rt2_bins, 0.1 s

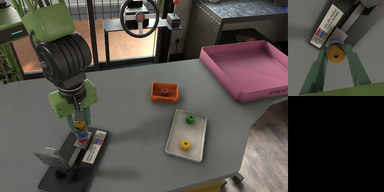R 841 -14 93, 0 0 -100, -21 -98 0, 37. Base. Camera 1238 -236 613, -45 59 -67, 76 64 5

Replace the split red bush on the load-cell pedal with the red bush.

0 128 128 128 128 128 128 255 128 128 128
